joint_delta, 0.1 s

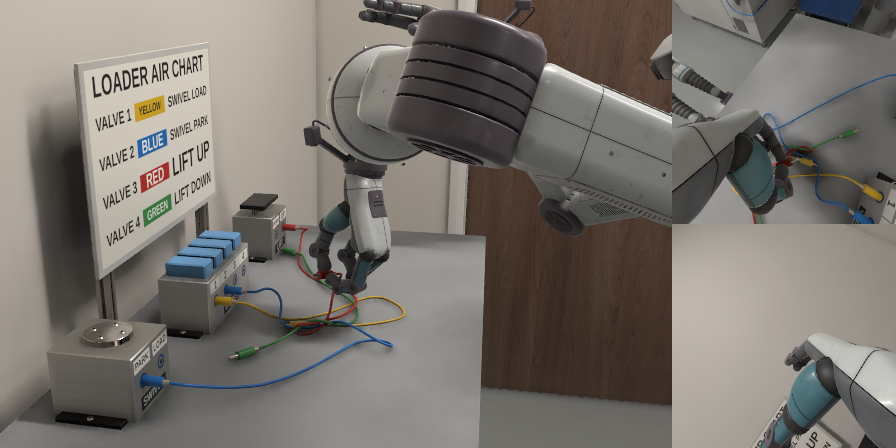R joints 72 57 3 140 30 -59 126, 653 -286 450, 71 70 13, 66 -71 23, 119, tips 21 -14 152, 30 130 154, 6 130 155. L joints 152 28 -110 108 -75 85 47, 706 34 78, 56 -16 -81, 68 -47 56, 0, tips 24 -46 132, 28 -70 135, 8 -56 79. Torso joints 274. Camera 485 1062 488, 19 -94 -30, -98 -20 0

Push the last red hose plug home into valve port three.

R498500500500500502499500 L496457490454511553425501t504482490i503519489m500500500
